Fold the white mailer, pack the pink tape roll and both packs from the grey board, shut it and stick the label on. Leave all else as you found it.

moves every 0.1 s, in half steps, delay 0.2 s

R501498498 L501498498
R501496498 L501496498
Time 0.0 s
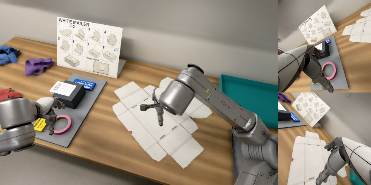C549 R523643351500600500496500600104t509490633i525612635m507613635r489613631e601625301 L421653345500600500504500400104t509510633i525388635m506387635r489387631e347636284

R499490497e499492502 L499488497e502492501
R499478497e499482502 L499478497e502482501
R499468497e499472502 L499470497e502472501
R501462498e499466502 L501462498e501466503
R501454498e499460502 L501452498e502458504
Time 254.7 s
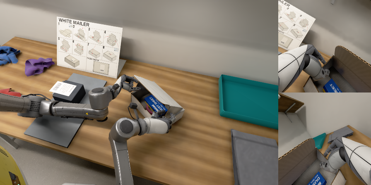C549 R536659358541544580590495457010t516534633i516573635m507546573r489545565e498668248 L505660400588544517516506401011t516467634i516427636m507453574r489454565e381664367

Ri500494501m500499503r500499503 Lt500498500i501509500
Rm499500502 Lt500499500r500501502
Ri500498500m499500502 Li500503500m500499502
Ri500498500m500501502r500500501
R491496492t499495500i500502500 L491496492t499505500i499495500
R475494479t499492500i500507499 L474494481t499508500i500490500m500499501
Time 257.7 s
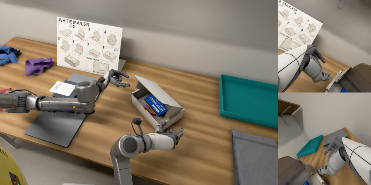C549 R540658341541544580590495457039t512514635i518590637m506548597r489541581e500669232 L490659408588544517516506401023t514477634i516421635m507453580r489457571e365661370

Rm502522501r502534507
Rm501510500r501515499
Ri501504499m500507500r500509499
R511490497493494501500t501505500i501501499m500492500r500499498 L499500497500506500500t500503500i500498500
R532472500483486502500t501509501i500497500m500488500r500492499 L499502495498518499500t499507499i500494500
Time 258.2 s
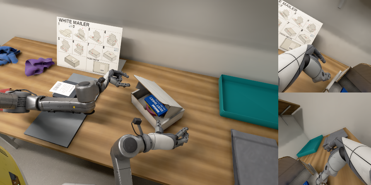C549 R540658341541544580590495457102t509490633i524608636m506610635r489607633e500669232 L490659408588544517516506401023t514477634i516421635m507453580r489457571e365661370

R546458503476478502500t502511501i500492500m500489500r500490500 L498504492498526499500t499509499i500491500
R548456504473476503500t502510500i500491500m500491500r500490500e578452501 L498504492498528499500t499510500i500490500
R542454508473476503500t502510500i500490500m500491500r500490500e577448510 L498504492498530499500
R530450517474478501500t502510500i500490500m500495500r500496500e569446523 L499506490498530499500
R516446525474478501500t501504500i500491500m500495500r500496500 L498506492498528499500
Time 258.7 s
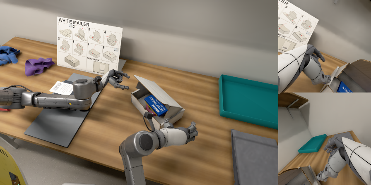C549 R548652342528558577595490472081t511502634i525601636m506598635r489599631e513662231 L490660406590544502500504400037t513486634i516412635m507453580r489457571e359657374

R505444531471476502500t501504500i500497500r500496500 L499504493498528499500
R498444536471476502500t500499500i500501500m501500500 L499504493498530499500
R497442537474476501500t500508500i500497500m500498500 L499504493500530500500
R495446536473478503500t500501500i500500499m500499500e543434557 L498506492499530502500
R491452536473478503500t500503500e538432558 L499506490497530501500
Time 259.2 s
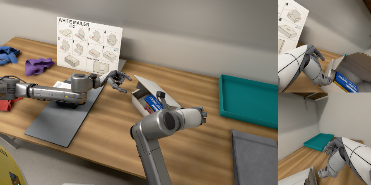C549 R552639349511576564599488497064t512511634i525591636m506590635r489591631e529647242 L490662403587543477473503404043t512490634i516409635m507453580r489457571e352648381

R480462539473476503500t500497500i501500500e528440560 L500504491498528499500
R470474540473476503500i500499500e515448562 L500506491498528499500
R461480540474476501500e507452564 L500504491498530499500
R456484541474476501500e503454564 L499506495497530501500
R453490547473476503500 L497512501497528501500
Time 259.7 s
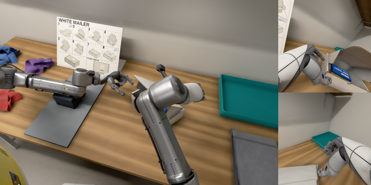C549 R547629360497590543597493521061t512513634i525590635m506589635r489590631e538631258 L490664399578542454448502415043t512490634i516408635m507453580r489457571e351638390

R452496551473478503500 L497514505497528501500
R453502554472478500500 L497518505499526502500
R507506508503504499500 L497508514498496499500
hold
L493516517499486502500
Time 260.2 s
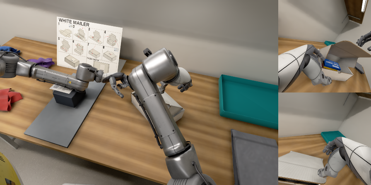C549 R535626368489598518590502543061t512512634i525590635m506589635r489590631e536619275 L491663394564541435428502431043t512490634i516408635m507453580r489457571e357627398

hold
hold
L499500502500500500500 B500500500
hold
L499496502
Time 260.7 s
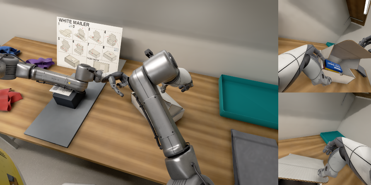C549 R537627368491596525593500538061t512512634i525590635m506589635r489590631e537622271 L491663396568540438432502427043t512490634i516408635m507453580r489457571e355630397

R497498501 L499488502
L498484499504504505500
L499488495515510513500
L499496493521514519500
L502500497522516522500
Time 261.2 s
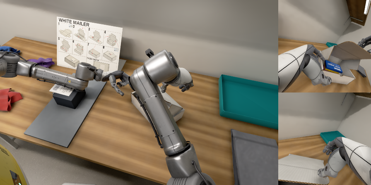C549 R538627369490597524593500537061t512512634i525590635m506589635r489590631e537623271 L491662397566541437431501428043t512490634i516408635m507453580r489457571e355627399

L503504499520514521500
L500504500519514520500
L498500499516510516500
L498498499510506510500
L499498497506504506500
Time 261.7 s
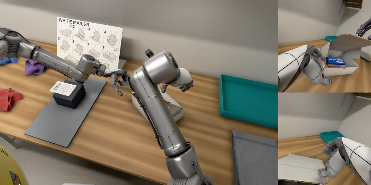C549 R538627368491597524593500537061t512512634i525590635m506589635r489590631e537623271 L491664396549563440422501438043t512490634i516408635m507453580r489457571e363605409

L499498497
hold
hold
hold
hold
hold
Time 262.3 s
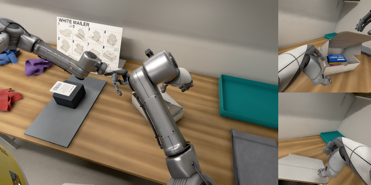C549 R538627368491597524593500537061t512512634i525590635m506589635r489590631e537623271 L490664397544568442420500440043t512490634i516408635m507453580r489457571e366598411

L502498497
hold
L500498496
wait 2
R487498511493492501500 L500498496487500506500
R474496525483486502500 L503496495477498512500
R471498532480484503500 L503496495475498516500
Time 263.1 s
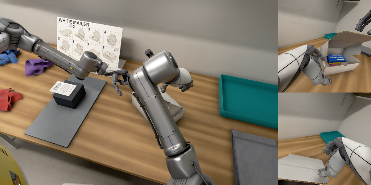C549 R537627369490597524592500538061t512512634i525590635m506589635r489590631e537623271 L490664396543568441420499440043t512490634i516408635m507453580r489457571e366598411

R472500533481484501500 L501498494475498516500
R473502531481484501500 L506498490476498514500
R476502530483484502500 L508500486479500513500
R479508529483484502500 L511506485482500511500
R481514529486486501500 L513514485489498507500
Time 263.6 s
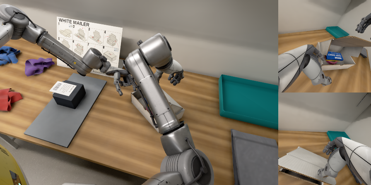C549 R529628377486599503585510551061t512512634i525590635m506589635r489590631e533615283 L491663394537557426423474442043t512490634i516408635m507453580r489457571e375587413

R484520523488488500500 L512520486495500504500
R486526513493492501500 L511522488499500502500
R479536493497496501500
R467544477500498500500e497532485 L501506494i499499500
R466552474503500495500
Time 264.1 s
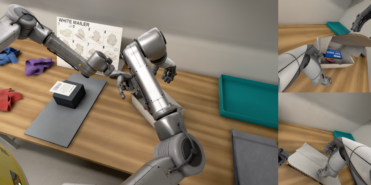C549 R525634383486598490579518558061t512512634i525590635m506589635r489590631e529611291 L494668391534552422424466444042t512490634i517409635m507453580r489457571e383587414

R475554479508500491500
R486542488512500486500 Li499498500
R497524494515500481500 Li498498500
R499516497515500478500
R501516498515500478500t500501500
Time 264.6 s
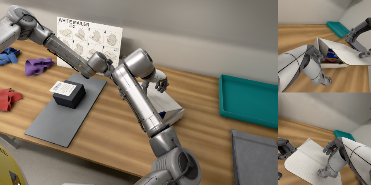C549 R519646379494600496580507560062t512511634i525590635m506589635r489590631e528621285 L495668391534552422424466444042t512490634i517409636m507453580r489457571e383588414

R508520502515500481500
R515526506514500483500
R519526511507500492500
R524524514498500503500 Li498499499
R522524515491500511500e500488512
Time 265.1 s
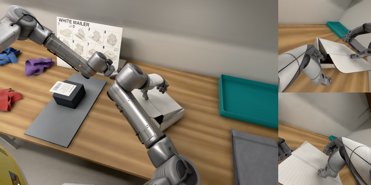C549 R521651381511599508579486559061t512512634i525590635m506589635r489590631e528626281 L495668391534553422424467444043t512490634i516409636m507453580r489457571e383588414

R519522511488500516500
R520516509489500515500t501505500
R518510508494500510500t501508500 L497502501i499499500
R511506504497502505500t502510500
Rt502511500
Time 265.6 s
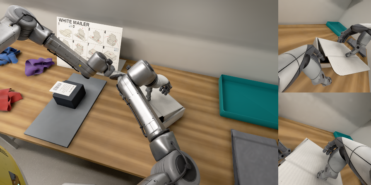C549 R526656384499600499580502560068t511505634i525590635m506589635r489590631e528623284 L495668391534553422424467444043t512490634i516407635m507453580r489457571e383588414

Rt501509500
R500498496
L497500498i499501500
Rt501507500 L490492510
L483484522t500504500i499498500
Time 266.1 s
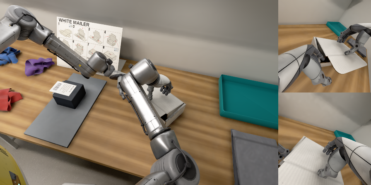C549 R526657384497600498580504559062t512512634i525590635m506589635r489590631e528623285 L494668391534553422424467444043t512490634i516407635m507453580r489457571e383588414

L474474529t499507500i499492500
R502498497 L473470524497498501500t499508499i499488499
R504482498 L482476515490494501500i498489499
R504464500t500502500 L495486504481490501500t500503500i500496500
R504456500500498500500t500501500 L499490502478486499500i501501500
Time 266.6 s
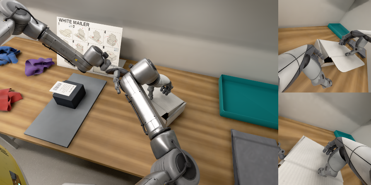C549 R527656385497600498580504559058t513516634i525590635m506589635r489590631e528623285 L489662397535551421425465444055t511497634i515399635m507453580r489457571e379582414

R503454499t500498500 L498492499478486499500i501503500
R498454499498496503500t499496500 L498492499478486499500
R498456499494494506500t499495500 L499492497476486498500i500501500
R498454499493494508500 L499492497476486498500e486526497
R498456499492494509500 L498494499478486499500e486528497
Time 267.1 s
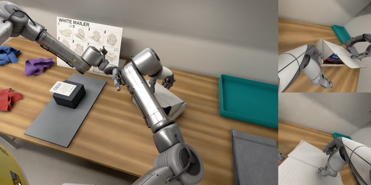C549 R527645385496600497579506561058t513516634i525590635m506589635r489590631e529618287 L489660398545534418432454443057t511499634i516399635m507453580r489457571e375584414

R498456499492494509500 L498494499478486499500
R498460496493494508500t500499500 L499492497478486499500
R498472496497496505500 L499492497480488498500
R499488497 L499494497482488499500
L499494497487492499500
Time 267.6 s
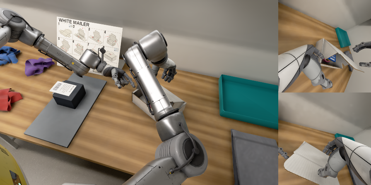C549 R526634385488599490575516565061t512513634i525590635m506589635r489590631e530610290 L490657398556515419438442446057t511499634i516399635m507453580r489457571e371590413

L499496497494496499500
hold
hold
R499498497500496500500 L506514481500492500500
R497496498500494500500 L513526466500486500500
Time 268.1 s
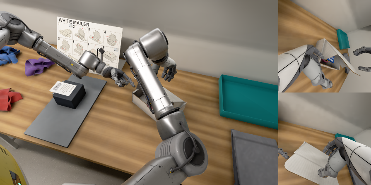C549 R526633386488599490574516565061t512512634i525590635m506589635r489590631e530609291 L490656398560508421440438448057t511499634i516399635m507453580r489457571e369593412

R497494498500494500500 L521518464500490500500
R497494498500494500500 L528508470
R498496499500494500500 L530504485
R498498499 L524504498
R498504499500498500500 L514508503
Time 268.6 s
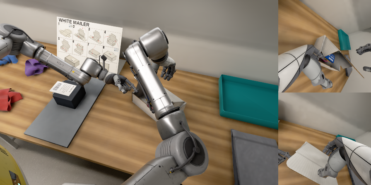C549 R526633386488599488571516569061t512512634i525590635m506589635r489590631e530608291 L495661392565508425444438445057t511499634i516399635m507453580r489457571e367604410

R498512496e502502497 L505512503
R499516495 L500508500i500499500
R500516496 Li499496500
R495518493 L501504498i499495500
R489520487 Li499494499
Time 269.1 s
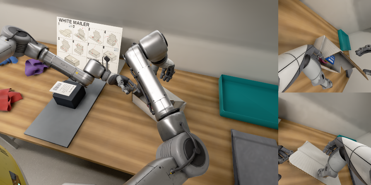C549 R525636386489599488570516570061t512512634i525590635m506589635r489590631e530609290 L498662393565508425444439444054t511499634i517403636m507453580r489457571e371606410

R487524483 Li498493499
R487530486 Li498492498
R490530490504500498500t500498500 Li498492498
R493528492508500493500t499497500 Li498492498
R495520493 Li498491498
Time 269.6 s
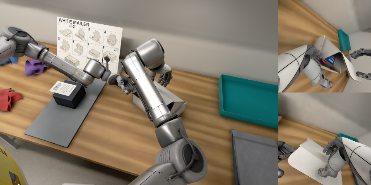C549 R523641383489599488570516570059t513514634i525590635m506589635r489590631e530613288 L498662393566508425444439444055t510499634i517403636m507453580r489457571e371606410

R496512495504500498500t499496500 Li498490498
Li498489498
R499506497501500498500t499496501 Li498489497
hold
Li498489497
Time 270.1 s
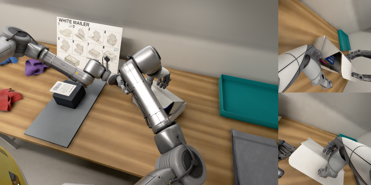C549 R522644383492599492570511570061t512513634i525590635m506589635r489590631e530617286 L498662393566508425444439444055t510499634i516401636m507453580r489457571e371607410

hold
R500506496505500496500 Li498487497
R500512496511500488500
R500516496516500484500 Li498487497
R500520496517500482500t500499499 Li498487497
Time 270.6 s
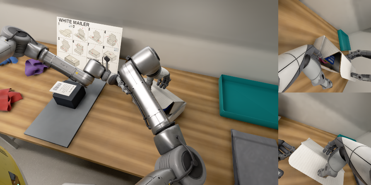C549 R522645383494600494571508570062t512511635i525590635m506589635r489590631e530617285 L498662393566508425444439444055t510499634i516402636m507453580r489457571e371607410

R504524500520502481500 Li498487497
R509528505520500481500 Li498487497
R513530510512500486500t500501500
R519528515504500498500t500502500e497502501
R521528519493500508500t500503501
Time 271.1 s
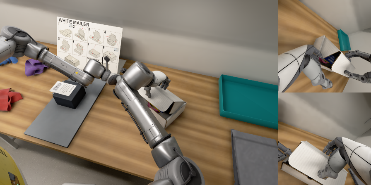C549 R524650384510599510570486570064t512509633i525590635m506589635r489590631e530624280 L498662392566508425444439444057t510499634i516399636m507453580r489457571e371607410

R522526517488500514500
R519520515488500514500t501505501 Li497491497
R515512511490500510500t501506500
R510508506493500508500t501509500i500495500m500497500r500497500 Li497492497
R507506504t500509500r500494500
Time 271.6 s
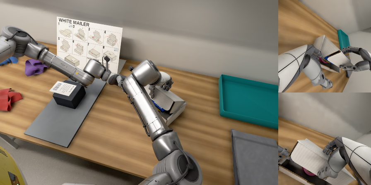C549 R528656389502600501571498570066t512507634i525590635m506590635r489590631e529622283 L498662393565508425443440444057t510499634i517398635m507453580r489457571e371606410

Rt500508500
Rt500508500i500499500 Li496491498
Rt500508500
Rt500508500 Li496492498
Rt500508500
Rt500508500i500499500 L498502499
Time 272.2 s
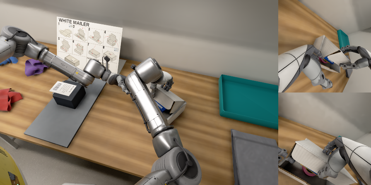C549 R529656390500600500571501570063t512508634i525587635m506589635r489584631e528621285 L498662393565508425443440444057t510499634i516398635m507453580r489457571e371607410

Rt500508500 L497496498i496493498
R502502497500500500500t500508500 L484490507i497495498
R500502496t500507500 L465488521
R499502495501500498500t500507500 L450478531i499499499
R495504493504500498500t500507500m500499500 L445464536500502500500i500501500
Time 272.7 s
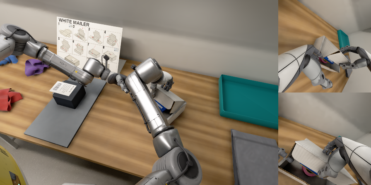C549 R529656390500600500571500570062t512509634i525587635m507588635r489584631e529621285 L496661394565508425444439444059t510499634i514394634m507453580r489457571e370605410

R495508488507500492500t500505500 L448450539i502504501
R490514485511500488500t500504500 L456440537i502505502
R488518484515500486500t499503500 L469452526
R487522483517500482500t499502500m500498500 L487476511i501503501
R488524484516500484500t500505500i500497500m500497500
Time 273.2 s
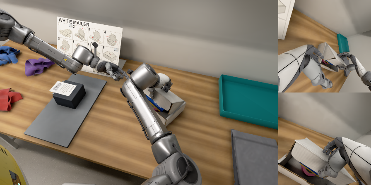C549 R528658388507600507571490570063t512510634i525588635m507590635r489584631e529624282 L483649405565508425444439444057t510499634i515397635m507453580r489457571e361588411

R490522485515500486500t500506499
R490514485506500494500t500507499e501512487
R491506483493500508500t500506500m500496499r500499500e505494499
R493504484484500516500t499505500i499496500
R494510487479500520500t499505500m500496499
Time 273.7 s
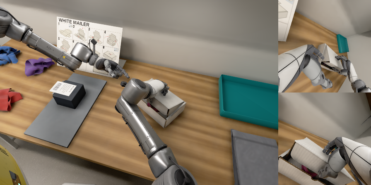C549 R526662386518597517569476568064t512510634i525589635m507591636r489585631e528632276 L482648405565508424443439445056t510499634i516399636m507453580r489457571e361585412

R495514493477500524500t500507500r500499500
R499514495476500526500t500509500i500494500m500494500r500499500
R501512498477500524500t500510500m500494500
R503512499478500522500t500508500i500494500m500495500r500499500
R500508500484500516500t499496500i500503500m500502500r500507500
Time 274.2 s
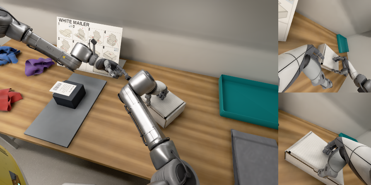C549 R524665383498600498571503570057t513514634i525587635m507588635r489583631e528628279 L482648405565508424443439445056t510499634i516399636m507453580r489457571e361585412

R501502498492500509500i500506500m500504500
R498502496495500504500i500507500
R499502497i501507500
Ri501506500m500502501
R501500498i501507501
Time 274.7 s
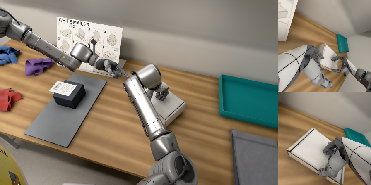C549 R523666383487598488570518569059t512513634i524587635m507589635r489590631e527625284 L482648405565508424443439445056t510499634i516399636m507453580r489457571e361585412

Rm499502501
R501500498i501507500
hold
hold
R501488498
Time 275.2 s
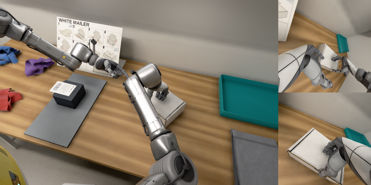C549 R523666383487598487570518569061t512512634i525590635m506590636r489590631e527625284 L482648405565508424443439445056t510499634i516399636m507453580r489457571e361585412

R501478498503500499500
R501478498i500499500m501500500
R499484497501500498500i499496500
R499490497i499495500
hold
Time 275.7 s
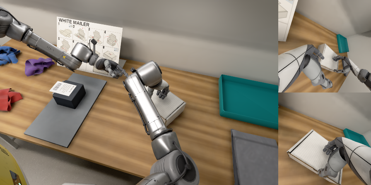C549 R524663383487599488570517569064t512512634i525594635m506590636r489590631e528624284 L483648406565508424443439445056t510499634i516399636m507453580r489457571e361585412

hold
hold
R500490496e498490503 L500490496e506494501
R500478496e498478503 L500478496e506482501
R499466497e498466503 L499466497e506468501
R498456496e500458504 L498456496e506458501
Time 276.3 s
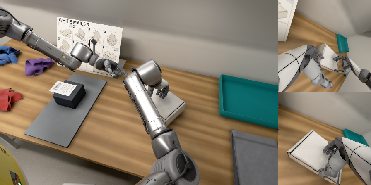C549 R524662383488599488570517569062t512512634i525590635m507590636r489590631e528623284 L483647405565508424443439445056t510499634i516399636m507453580r489457571e361584412

R499444497e500454504 L500444496e504452500
R500450496e497456505 L500450496e506456501
R499456497e498456503 L499454497e508458502
R499462497e498458503 L499460497e508462502
R499460497e498460503 L499460497e508464502
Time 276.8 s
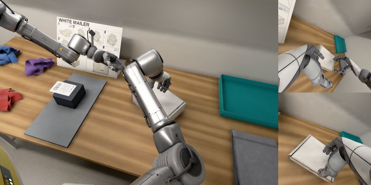C549 R523649383488599488570517569062t512512634i525590635m507590636r489590631e528612284 L482635405565508424443439445056t510499634i516399636m507453580r489457571e360572411

R500460496e498460503 L500460496e506464501
R500458496e498460503 L500458496e508462502
R500460496e498460503 L500460496e508464502
R499460497e497460505 L499460497e508464502
R499460497e497460505 L499460497e508462502
